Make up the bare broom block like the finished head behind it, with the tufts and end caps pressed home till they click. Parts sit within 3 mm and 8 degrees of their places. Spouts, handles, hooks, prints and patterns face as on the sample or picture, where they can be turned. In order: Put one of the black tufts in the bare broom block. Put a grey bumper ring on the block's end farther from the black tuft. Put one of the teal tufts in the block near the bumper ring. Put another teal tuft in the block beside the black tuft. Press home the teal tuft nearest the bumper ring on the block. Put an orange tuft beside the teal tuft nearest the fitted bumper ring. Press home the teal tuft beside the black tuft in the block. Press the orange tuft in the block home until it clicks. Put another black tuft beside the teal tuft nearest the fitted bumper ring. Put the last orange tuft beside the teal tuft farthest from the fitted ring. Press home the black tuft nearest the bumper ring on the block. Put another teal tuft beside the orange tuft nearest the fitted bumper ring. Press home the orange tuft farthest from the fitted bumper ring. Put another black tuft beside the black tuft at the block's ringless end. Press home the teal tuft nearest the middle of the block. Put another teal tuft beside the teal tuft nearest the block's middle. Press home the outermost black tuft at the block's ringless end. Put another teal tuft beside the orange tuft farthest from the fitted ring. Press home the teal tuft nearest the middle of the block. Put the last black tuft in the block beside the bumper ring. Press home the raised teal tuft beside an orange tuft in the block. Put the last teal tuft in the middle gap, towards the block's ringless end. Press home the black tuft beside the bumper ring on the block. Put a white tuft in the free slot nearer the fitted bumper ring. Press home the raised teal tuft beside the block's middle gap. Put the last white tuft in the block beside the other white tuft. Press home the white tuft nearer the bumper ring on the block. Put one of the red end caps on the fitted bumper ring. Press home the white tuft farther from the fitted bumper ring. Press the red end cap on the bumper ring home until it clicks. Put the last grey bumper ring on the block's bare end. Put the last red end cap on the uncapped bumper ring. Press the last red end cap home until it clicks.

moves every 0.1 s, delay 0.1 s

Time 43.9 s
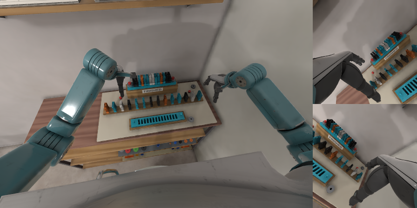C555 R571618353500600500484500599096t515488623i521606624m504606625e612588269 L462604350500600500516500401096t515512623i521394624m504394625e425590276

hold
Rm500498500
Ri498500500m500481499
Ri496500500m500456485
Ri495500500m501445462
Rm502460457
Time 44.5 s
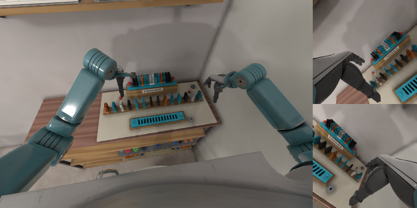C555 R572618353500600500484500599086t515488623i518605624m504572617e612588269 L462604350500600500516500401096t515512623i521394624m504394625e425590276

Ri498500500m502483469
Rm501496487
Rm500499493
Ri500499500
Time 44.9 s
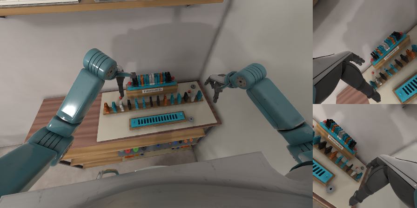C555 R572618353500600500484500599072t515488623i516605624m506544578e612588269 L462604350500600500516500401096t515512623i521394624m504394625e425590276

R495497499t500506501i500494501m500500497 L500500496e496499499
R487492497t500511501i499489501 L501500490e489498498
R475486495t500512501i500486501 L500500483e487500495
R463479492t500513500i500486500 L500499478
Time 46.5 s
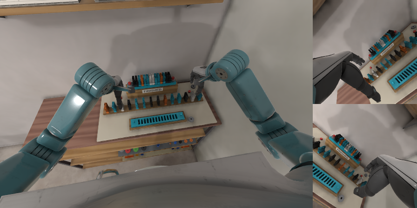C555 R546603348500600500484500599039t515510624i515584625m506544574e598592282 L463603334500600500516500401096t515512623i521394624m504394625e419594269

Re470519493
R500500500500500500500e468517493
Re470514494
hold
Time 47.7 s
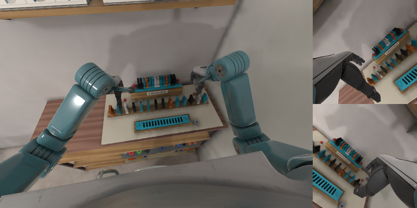C555 R547603348500600500484500599039t515510624i515584625m506544574e584602276 L463603334500600500516500401096t515512623i521394624m504394625e421594268

B515517502
hold
hold
hold
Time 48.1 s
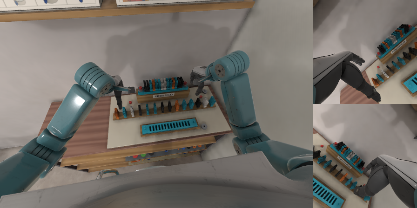C555 R547603348500600500484500599039t515510624i515584625m506544574e582602278 L463603334500600500516500401096t515512623i521394624m504394625e419594269

hold
hold
hold
hold
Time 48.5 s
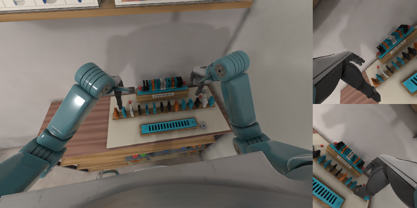C555 R547603348500600500484500599039t515510624i515584625m506544574e582602278 L463603334500600500516500401096t515512623i521394624m504394625e420594269

hold
hold
hold
R500503500 L500503500e502504499
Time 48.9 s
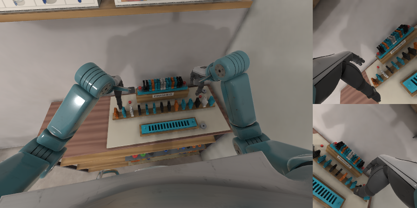C555 R547603348500600500484500599039t515510624i515584625m506544574e582602278 L463603334500600500516500401096t515512623i521394624m504394625e419594269

R500508500e501508500 L500508500e505512498
R500514500e502514501 L500514500e507519498
R500519500e502519501 L500519500e506524499
R500524500e502522500 L500524500e506527498
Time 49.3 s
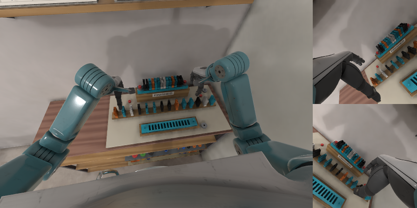C555 R547604347500600500484500599039t515510624i515584625m506544574e582601278 L463604333500600500516500401096t515512623i521394624m504394625e421594268

R500528500e502524498 L500528500e506529496
R501525500e501523499 L500525500e505527498
R501523500e501522501 L500523500e504525499
R500522501e501521502 L500522500e504524500
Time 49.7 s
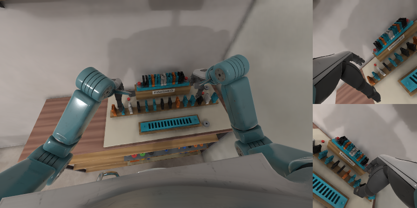C555 R547605346500600500484500599039t515510624i515584625m506544574e583601275 L463605332500600500516500401096t515512623i521394624m504394625e423596265

R499522500e501521502 L500522500e504524500
R500519500e500521503 L500520500e504523502
R500520500e500521503 L500520500e504524502
R500521500e500522503 L500520501e504524502
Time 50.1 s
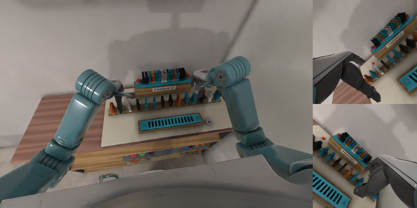C555 R547605344500600500484500599039t515510624i515584625m506544574e584601274 L463605330500600500516500401096t515512623i521394624m504394625e425598263

R500522500e501522502 L500522500e504525501
R500521500e501522502 L500522500e504525501
R500521500e500522503 L500522500e504525501
R500522500e501522502 L500522500e504525501
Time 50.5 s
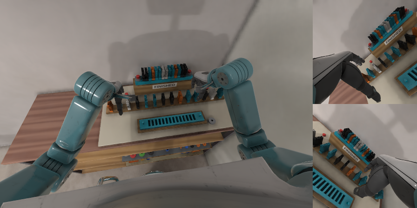C555 R547605341500600500484500599039t515510624i515584625m506544574e585602273 L464605328500600500516500401096t515512623i521394624m504394625e427599261

R500521500e501522502 L500521500e505525501
R500521500e501522503 L500520500e506525501
R500518500e501521505 L500518500e507525503
R500513500e501519507 L500513500e507522505
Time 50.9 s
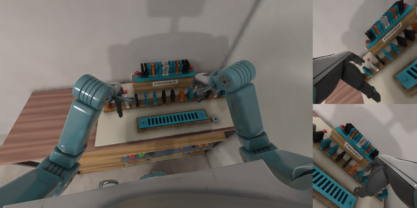C555 R548605339500600500484500599039t515510624i515584625m506544574e585602271 L464605325500600500516500401096t515512623i521394624m504394625e429601259

R500506500e501511505 L500506500e507514503
Le505505499
hold
hold
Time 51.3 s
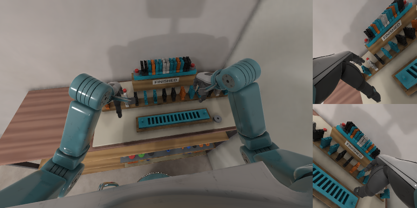C555 R548602337500600500484500599039t515510624i515584625m506544574e586603271 L464603324500600500516500401096t515512623i521394624m504394625e432603259

hold
hold
hold
Li498500500m500512501
Li496500500m500543488
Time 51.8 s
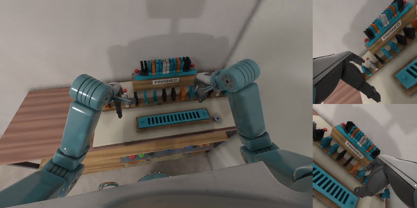C555 R548603337500600500484500599039t515510624i515584625m506544574e586602271 L464603324500600500516500401096t515512623i521394624m504394625e433603258

Li495500500m501558464
Lm502543455
Li498500500m502519466
hold
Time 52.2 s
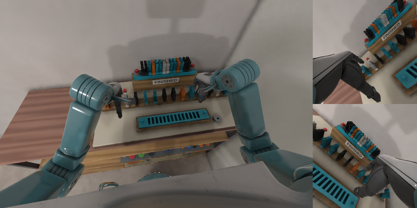C555 R548603337500600500484500599039t515510624i515584625m506544574e586602271 L464603324500600500516500401073t515512623i516395624m505452593e433603258

Lm500502493
Lm500500495
R504498499 L503498502m500500497
R511494497 L509494506e500493514
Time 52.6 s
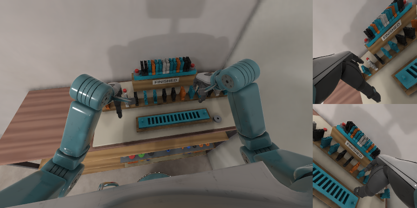C555 R548603337500600500484500599039t515510624i515584625m506544574e586602271 L464603324500600500516500401072t515512623i516395624m506457575e432603258

R524492493t500505500i500495500 L520492513t500495501i500504501e499486525
R539494489t500507500i500493500m500500499 L532494522t500490501i500510501e502478533
R550497486t500502500i500499500m500499500 L542496528t500489501i500512501e508473537
R554500484t500503500i500496500m500499500 L545498531t500487500i500513500e512470537
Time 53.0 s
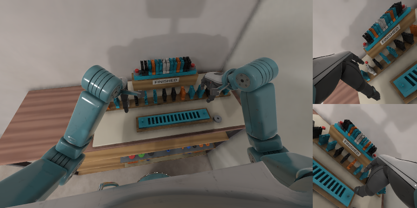C555 R558600334500600500484500599034t515513624i515580625m506544574e592601268 L473600329500600500516500401064t515507624i516400625m506457574e433597268

R551506485t499500500i499500500m500500501 L545500531t500488500i500511500e515468535
R545517487t499500500i500499500 L545500532t500495500i500506500e521468530
R534531490t500499500 L546500531t500497500i500503500e526466527
R517545495 L546501531t500492500i500508500m500500498e529463525
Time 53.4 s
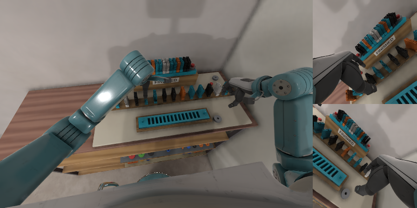C555 R580603328500600500484500599031t515515624i515579625m506543575e602600252 L491600343499600500516500401043t515493624i516414625m506457574e440583283

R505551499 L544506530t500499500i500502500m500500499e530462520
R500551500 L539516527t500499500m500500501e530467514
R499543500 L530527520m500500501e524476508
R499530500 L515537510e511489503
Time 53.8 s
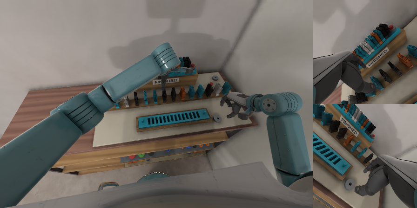C555 R584623327500600500484500599032t515514624i515579625m506543575e597603239 L510603355499600499516500401039t515491624i516418625m506457574e453568292

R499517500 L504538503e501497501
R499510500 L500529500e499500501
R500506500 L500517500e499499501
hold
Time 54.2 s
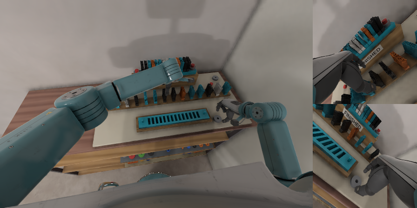C555 R584633327500600500484500599032t515514624i515579625m506543575e595605235 L513617358500600500516500401039t515490624i516417625m506457574e456565293

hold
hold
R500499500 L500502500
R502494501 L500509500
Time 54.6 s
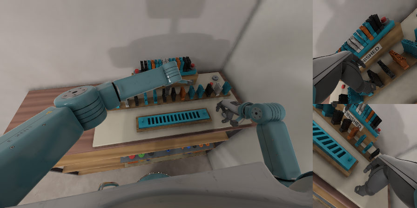C555 R584633327500600500484500599032t515514624i515579625m506543575e595605235 L513619358500600500516500401039t515490624i516417625m506457574e456564293

R505489502 L500516500t500497500i500503500
R506491503 L500519500t500492500i500509500
R505496503 L500517500t500498500i500502500
R505503502 L500511500t500494500i500506500m500500499
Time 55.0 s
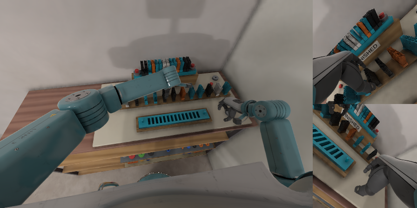C555 R585630328500600500484500599032t515514624i515579625m506543575e596604236 L513625358500600500516500401034t515488624i516420625m506457574e457567292

R505507501 L500506499t500498500i500503500
R503506501 L500502500t500492499i500509499m500500498
R501504501 Lt501487498i501514498m500500497
Lt501486498i501515498m500500497
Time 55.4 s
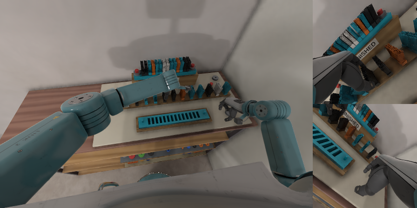C555 R587632329500600500484500599032t515514624i515579625m506543575e597604237 L513628358500600500516500401030t515485624i515423625m506456573e458568291

R500501500 L500498500t501484497i502517497m500500497
R500501500 L500490500m500500497
L500480500m500500497
R500501500 L500467500m500500497e491479511
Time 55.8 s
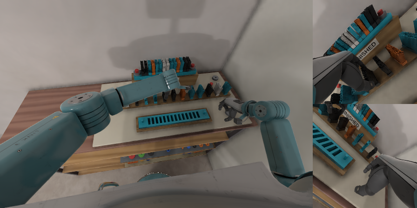C555 R587632329500600500484500599032t515514624i515579625m506543575e597604237 L513626358500600500516500401028t515484624i516424625m506456569e458567291

L500458500e491472512
R500501500 L500457500t501484498m500500497e493473510
L500464500e495474508
L500480500e497483505
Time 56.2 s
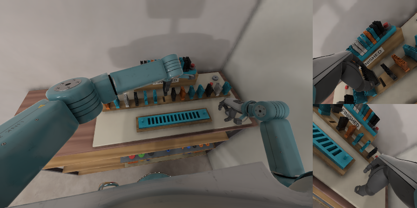C555 R587633329500600500484500599032t515514624i515579625m506543575e596604236 L513610358500600500516500401028t515484624i516424625m506456566e454558295

L500493500m500499498
hold
hold
R506493503
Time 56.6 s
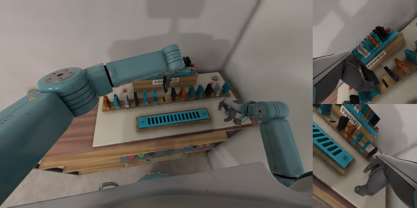C555 R587633329500600500484500599032t515514624i515579625m506543575e596604236 L513605358500600500516500401029t515484624i516424625m506455563e453554297

R515487508
R529490515
R537497520e514493520
R531504517
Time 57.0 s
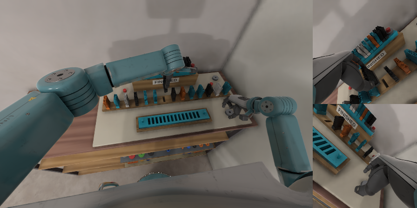C555 R594629332500600500484500599032t515514624i515579625m506543575e601602240 L513605358500600500516500401029t515484624i516424625m506455563e453554297

R517509510500501500500
R507508504
R502506501500500500500
R500504500
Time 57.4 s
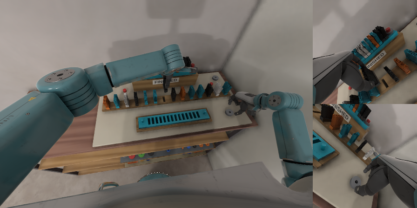C555 R603632337500600500485500599032t515514624i515579625m506543575e603601245 L513605358500600500516500401029t515484624i516424625m506455563e453554297

hold
hold
hold
R500507499
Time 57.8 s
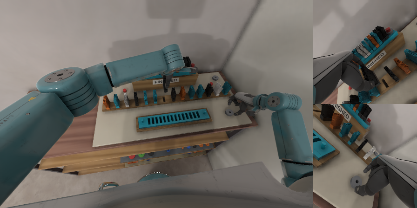C555 R603633337500600500484500599032t515514624i515579625m506543575e602601245 L513605358500600500516500401029t515484624i516424625m506455563e453554297

R500514498
R500517499
R500515500t500503500i500497500
R500510500t500509500i500492500
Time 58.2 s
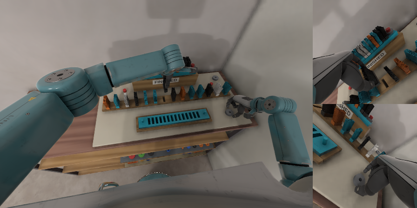C555 R603638337500600500484500599032t515514624i515579625m506543575e601601244 L513605358500600500516500401029t515484624i516424625m506455563e453554297

R500505500t500501500i500498500
R500502500t500506499i500495499m500500498
R500501500t500501500i500498500m500500499
R500501500t500504500i500496500
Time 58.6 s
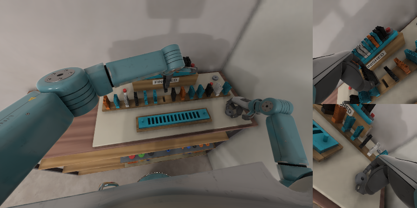C555 R603640337500600500484500599023t515520624i515573625m506544574e601602243 L513605358500600500516500401029t515484624i516424625m506455563e453554297

Rt500499500i500501500m500500501
R500500500t501506499i501495499m500500499
R500498500t501512498i501489498m500500497
R500492500t501515497i501486497
R500485500m500500497
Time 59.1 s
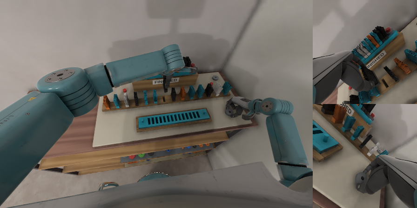C555 R603640337500600500484500599020t515522624i516571625m506543572e601602243 L513605358500600500516500401029t515484624i516424625m506455563e453554297

R500480500t501515497i502485497m500500497
R500479500m500500497
R500486500m500500497
Rm500500497
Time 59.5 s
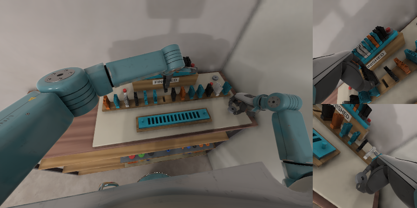C555 R603632337500600500484500599020t515522624i516571625m506544568e603600244 L513605358500600500516500401029t515484624i516424625m506455563e453554297

hold
Rm500500497
R500499500
R500491500
R497482500m500501499
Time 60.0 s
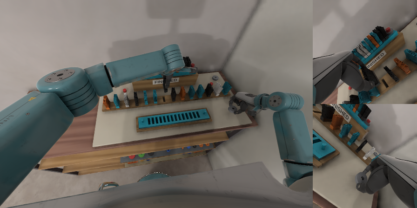C555 R603631337500600500484500599020t515522624i516571625m506544564e603600244 L513605358500600500516500401029t515484624i516424625m506455563e453554297

R482478498
R465479496
R454487495e484509503
R449495494e479512503
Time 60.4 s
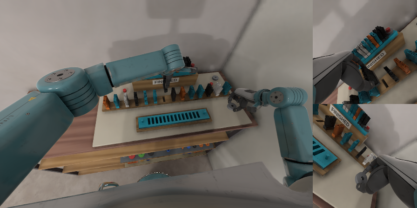C555 R595623336500600500484500599020t515522624i516571625m506544563e603600246 L513605358500600500516500401029t515484624i516424625m506455563e453554297

R448499494e478512503
R450501494e478511503
R459504495
R470507496
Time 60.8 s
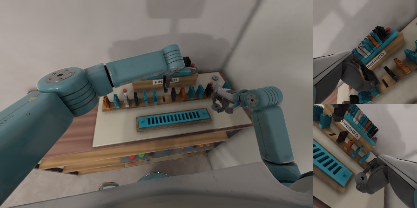C555 R574622333500600500484500599020t515522624i516571625m506545563e594605247 L513605358500600500516500401029t515484624i516424625m506455563e453554297

R484511498
R494514500
R499514500
R500511500
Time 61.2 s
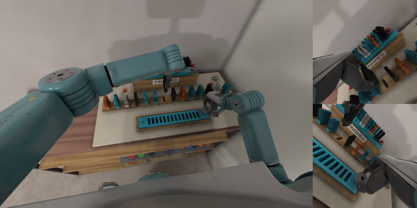C555 R565626332500600500484500599020t515522624i516571625m506545563e589607246 L513605358500600500516500401029t515484624i516424625m506455563e453554297

R501508500
R501506500
R500504500
hold
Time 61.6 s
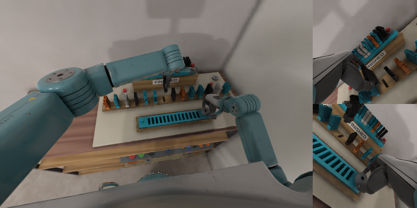C555 R565630332500600500484500599020t515522624i516571625m506545563e589607244 L513605358500600500516500401029t515484624i516424625m506455563e453554297

hold
hold
R500504500 L498497496
R500508500 L496495491
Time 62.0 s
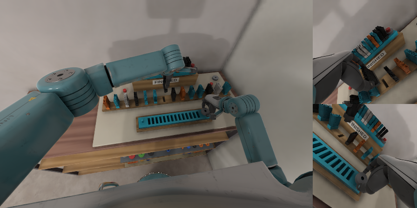C555 R565631332500600500484500599020t515522624i516571625m506545563e589607244 L513605358500600500516500401029t515484624i516424625m506455563e453554297

R500509500 L493494484
R500507500t502511498i500489498 L490495478
R500504500t501504499i500496499 L488497473
R500502500t500499500i501500500 L487499470499499500500
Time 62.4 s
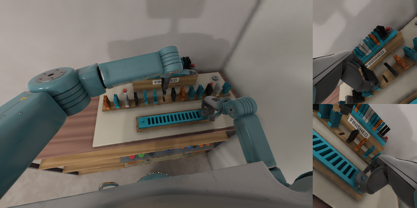C555 R565634332500600500484500599020t515522624i516571625m506545563e588608243 L510603352500600501516500401029t515484624i516424625m506455563e447554297

Ri501501500 L486500467e478502499
R500499500t500498500i501502500 L486500466
R500498500t500498500i500502500 L486501467
R500495500t500498500i500502500 L486502468
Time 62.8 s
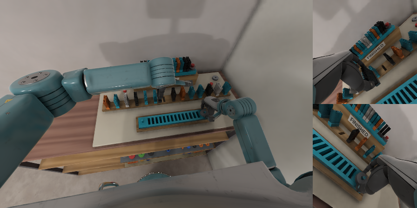C555 R565635332500600500484500599023t515520624i516573625m506545563e588608242 L505602338500600500517500401029t515484624i516424625m506455563e437556296

R500485500t500493500i500507500m500499504 L488504472
R501474501t500490500i499510500m500499507 L490506476
R506464506m500499507 L492509481
R513460513m500500506 L494511486
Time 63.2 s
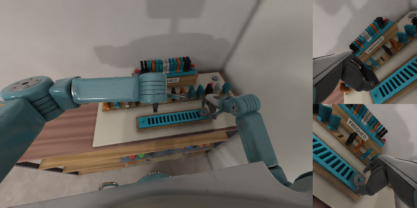C555 R565628332500600500484500599033t515514624i516580625m506543567e589607245 L500604326500600500517500401029t515484624i516424625m506455563e430559295

R525471525m500500504 L497515493e498505498
R535486536 L499520498
R540496541m500500502 L500522500
R541499541 L500522500
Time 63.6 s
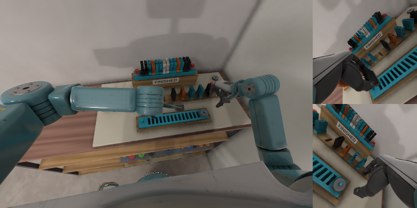C555 R575616342500600500484500599039t515509624i515584625m506543573e595603258 L498610322500600500517500401029t515484624i516424625m506455563e429562293

R540500541 L500520500
R540500541 L500519500
R539502540 L500516500
R537504537 L500513500
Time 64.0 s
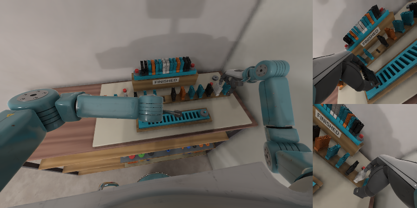C555 R592616360499600499484501599040t515509624i515584625m506543574e600595272 L498619322500600500517500401029t515484624i516424625m506455563e429567291

R527507527 L500511500
R516509516 L500509500e501501500
R507507507 L500505500
hold
